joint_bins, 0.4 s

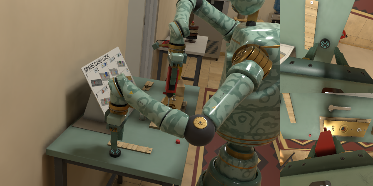R joints 130 -7 -107 97 144 -81 100, 343 99 220, 1 0 -100, 28 -96 0, 42. L joints 42 52 -27 96 108 -132 -109, 475 396 60, 1 0 -100, -1 100 0, 55. Torso joints 323. Base. Camera 208 1251 613, 21 -90 -37, -96 -26 8

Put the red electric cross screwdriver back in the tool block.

134 163 126 156 127 124 122 73 128 128 128 128 128 128 128 127 128 128 128 128
